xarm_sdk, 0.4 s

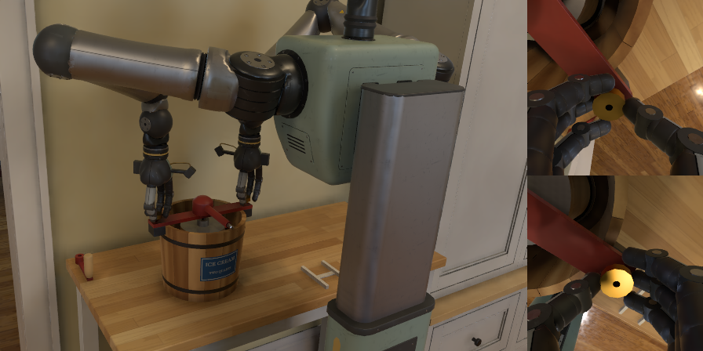R 384 40 232, 1 1 -100, 66 -76 0, 24, tips 0 -20 145, 23 15 146, 0 21 147, -23 14 146. L 379 303 233, 0 1 -100, -76 64 1, 23, tips 0 16 143, 23 -10 143, 0 -25 147, -23 -10 143. Base. Camera -789 783 806, 78 -53 -35, -54 -84 6
right.set_servo_cartesian([383.7, 40.5, 231.5, 179.8, -0.8, 40.9])
right.set_gripper_position(159)
right.move_thumb(0.0, -20.4, 145.4)
right.move_index(23.0, 15.3, 145.5)
right.move_middle(0.0, 21.0, 147.1)
right.move_ring(-23.0, 14.1, 145.5)
left.set_servo_cartesian([378.9, 303.4, 232.8, 179.5, 0.5, -130.2])
left.set_gripper_position(152)
left.move_thumb(0.0, 15.5, 142.9)
left.move_index(23.0, -9.7, 143.0)
left.move_middle(0.0, -24.7, 146.9)
left.move_ring(-23.0, -9.6, 143.0)
base.move(0.0, 0.0, 0.0)

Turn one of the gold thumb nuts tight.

right.set_servo_cartesian([386.3, 42.2, 231.4, 180.3, -0.5, -11.9])
right.set_gripper_position(61)
right.move_thumb(0.0, -14.3, 143.5)
right.move_index(23.0, 14.9, 145.5)
right.move_middle(0.0, 10.9, 144.2)
right.move_ring(-23.0, 14.2, 145.5)
left.set_servo_cartesian([383.4, 304.6, 233.0, 179.0, 0.0, -184.6])
left.set_gripper_position(55)
left.move_thumb(0.0, 6.0, 139.4)
left.move_index(23.0, -9.3, 144.0)
left.move_middle(0.0, -10.3, 143.0)
left.move_ring(-23.0, -10.0, 144.3)
